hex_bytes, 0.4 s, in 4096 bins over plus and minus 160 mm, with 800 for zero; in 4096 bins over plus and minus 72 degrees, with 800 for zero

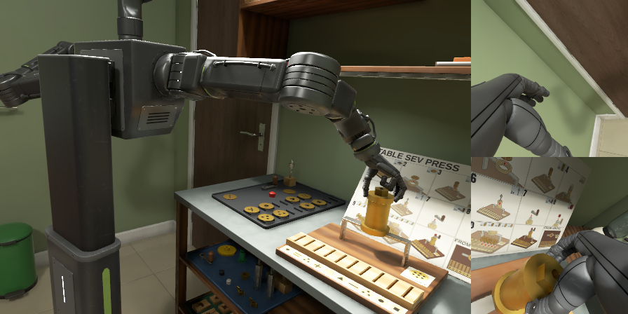R 401 277 784, 0 100 0, 98 0 -22, 59, tips 13 4 104, 20 75 106, 5 75 105, -8 35 47, -18 35 43. L -617 63 1449, 8 94 33, -21 34 -92, 81, tips 13 10 103, 18 -89 104, 3 -90 105, -11 -90 102, -24 -88 86. Base. Camera 1304, 1 24 97, 100 -6 0

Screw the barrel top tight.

8057F080E80F7FC41835A7EC7448008068667FB7FE8648038017F2808800800800800800800800800800000800800800800800800800800800800800800800800800800800800
